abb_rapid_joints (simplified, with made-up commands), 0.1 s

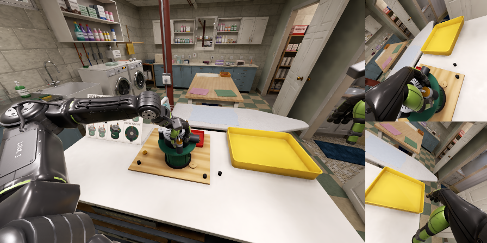R joints 118 43 -93 83 -96 81 -138, 577 -240 1209, -1 0 -100, 100 -4 -1, 96, tips 15 -12 123, 21 106 124, 4 106 125, -13 107 122, -28 104 102. L joints 118 69 -105 126 81 -65 42, 430 226 1075, -1 0 -100, -95 33 1, 33, tips 15 -22 125, 24 -70 125, 7 -71 125, -10 -40 66, -22 -40 59. Torso joints 434. Base. Camera 101 41 1424, 74 39 -55, 47 -88 0
T_ROB_R: MoveAbsJ [118.3,43.4,-93.0,83.4,-96.1,81.4,-137.6], v10, fine, tool0;
T_ROB_R: g_MoveTo 96.0;
T_ROB_R: Set_thumb [15.0,-12.0,123.1];
T_ROB_R: Set_index [21.1,105.6,124.2];
T_ROB_R: Set_middle [4.0,106.3,125.3];
T_ROB_R: Set_ring [-12.5,106.7,121.6];
T_ROB_R: Set_little [-28.1,104.4,102.2];
T_ROB_L: MoveAbsJ [118.0,68.9,-105.1,126.1,81.3,-64.6,42.1], v10, fine, tool0;
T_ROB_L: g_MoveTo 33.3;
T_ROB_L: Set_thumb [14.6,-22.4,124.5];
T_ROB_L: Set_index [23.9,-70.1,124.9];
T_ROB_L: Set_middle [7.4,-71.3,125.1];
T_ROB_L: Set_ring [-9.6,-40.1,66.0];
T_ROB_L: Set_little [-21.7,-39.5,59.3];
Set_torso [434.2];
Set_base [0.0,0.0,0.0];

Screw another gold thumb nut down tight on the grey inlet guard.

T_ROB_R: MoveAbsJ [118.2,43.2,-93.1,83.1,-96.2,81.4,-137.7], v20, fine, tool0;
T_ROB_L: MoveAbsJ [119.4,62.5,-106.2,129.0,71.7,-78.2,73.7], v300, fine, tool0;
T_ROB_L: g_MoveTo 33.0;
T_ROB_L: Set_thumb [14.9,-22.2,124.5];
T_ROB_L: Set_middle [6.1,-71.3,125.3];
T_ROB_L: Set_ring [-9.6,-40.8,66.3];
T_ROB_L: Set_little [-21.6,-39.5,59.4];
